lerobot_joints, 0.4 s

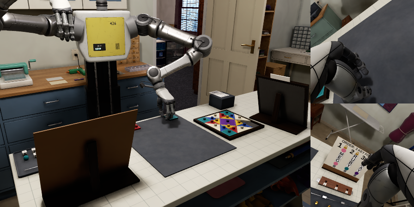R joints 73 71 -29 115 -102 102 -127, 531 -239 1318, 0 0 -100, 100 0 0, 104, tips 9 -10 133, 25 112 135, 7 113 135, -11 113 131. L joints 56 57 -105 132 11 -86 126, 484 206 883, 0 1 -100, -95 -31 0, 24, tips 15 -30 134, 26 -71 135, 7 -71 135, -11 -43 71. Torso joints 825. Base. Camera 1603 -327 1423, -86 37 -35, 39 92 0
{"right_j1.pos": 72.6, "right_j2.pos": 71.5, "right_j3.pos": -28.6, "right_j4.pos": 115.1, "right_j5.pos": -102.3, "right_j6.pos": 102.1, "right_j7.pos": -126.5, "right_grip.pos": 100, "right_thumb_x.pos": 8.8, "right_thumb_y.pos": -10.0, "right_thumb_z.pos": 133.1, "right_index_x.pos": 24.9, "right_index_y.pos": 112.2, "right_index_z.pos": 134.9, "right_middle_x.pos": 6.5, "right_middle_y.pos": 112.7, "right_middle_z.pos": 135.3, "right_ring_x.pos": -11.4, "right_ring_y.pos": 113.1, "right_ring_z.pos": 131.3, "left_j1.pos": 56.5, "left_j2.pos": 56.8, "left_j3.pos": -104.8, "left_j4.pos": 131.5, "left_j5.pos": 10.9, "left_j6.pos": -85.8, "left_j7.pos": 125.9, "left_grip.pos": 24, "left_thumb_x.pos": 15.2, "left_thumb_y.pos": -30.3, "left_thumb_z.pos": 134.3, "left_index_x.pos": 25.6, "left_index_y.pos": -70.8, "left_index_z.pos": 135.3, "left_middle_x.pos": 6.5, "left_middle_y.pos": -71.0, "left_middle_z.pos": 135.2, "left_ring_x.pos": -10.9, "left_ring_y.pos": -43.5, "left_ring_z.pos": 71.0, "t1.pos": 824.5, "forward.pos": 0.0, "left.pos": 0.0, "turn_left.pos": 0.0}

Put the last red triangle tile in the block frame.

{"right_j1.pos": 72.7, "right_j2.pos": 71.5, "right_j3.pos": -28.6, "right_j4.pos": 115.1, "right_j5.pos": -102.2, "right_j6.pos": 102.2, "right_j7.pos": -126.5, "right_grip.pos": 100, "right_thumb_x.pos": 8.8, "right_thumb_y.pos": -9.9, "right_thumb_z.pos": 133.1, "right_index_x.pos": 24.9, "right_index_y.pos": 112.2, "right_index_z.pos": 134.9, "right_middle_x.pos": 6.5, "right_middle_y.pos": 112.7, "right_middle_z.pos": 135.4, "right_ring_x.pos": -11.4, "right_ring_y.pos": 113.1, "right_ring_z.pos": 131.4, "left_j1.pos": 60.1, "left_j2.pos": 44.6, "left_j3.pos": -108.6, "left_j4.pos": 130.1, "left_j5.pos": 6.9, "left_j6.pos": -82.7, "left_j7.pos": 116.7, "left_grip.pos": 23, "left_thumb_x.pos": 15.5, "left_thumb_y.pos": -30.3, "left_thumb_z.pos": 134.3, "left_index_x.pos": 25.5, "left_index_y.pos": -71.1, "left_index_z.pos": 135.2, "left_middle_x.pos": 6.5, "left_middle_y.pos": -71.8, "left_middle_z.pos": 135.1, "left_ring_x.pos": -10.9, "left_ring_y.pos": -43.6, "left_ring_z.pos": 70.7, "t1.pos": 824.0, "forward.pos": 0.0, "left.pos": 0.0, "turn_left.pos": 0.0}
